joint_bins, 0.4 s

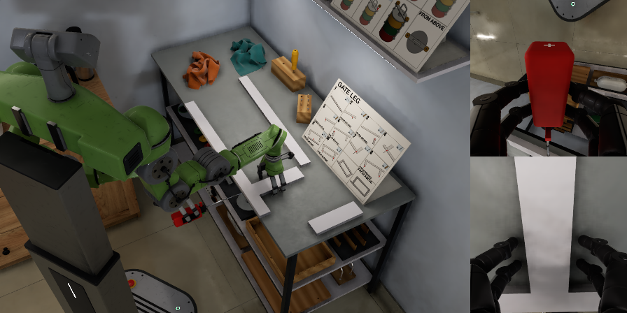R joints 18 12 57 14 30 -98 137, 557 -356 17, 0 0 -100, -57 -82 0, 79, tips 18 -48 147, 18 48 147, -18 47 146, -18 -48 147. L joints -50 -35 59 68 39 -84 -51, 290 -151 9, 3 -43 -90, 56 76 -34, 34, tips 19 25 145, 18 -26 144, -18 -25 144, -18 25 145. Torso joints 735. Base. Camera -570 -810 1463, 60 33 -73, 47 -88 -1

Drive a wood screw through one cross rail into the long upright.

128 128 128 128 128 128 128 161 128 128 128 128 128 128 128 128 128 128 128 128 130 136 127 122 129 127 127 39 128 128 128 128 128 128 128 128 128 128 128 128 128 128 128 128
